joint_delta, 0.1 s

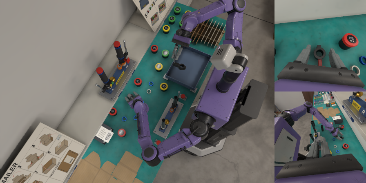R joints 142 68 71 127 139 62 -56, 350 -62 410, 0 85 -53, 100 0 0, 13. L joints 82 59 71 112 22 33 51, 573 162 33, 67 -38 -64, -49 -87 0, 62. Torso joints 719. Base. Camera 159 531 1556, 24 -26 -94, -89 -45 -10

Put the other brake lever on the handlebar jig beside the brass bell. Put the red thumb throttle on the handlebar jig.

R500500500500500500500487 L500502500501499500500460 B500500500
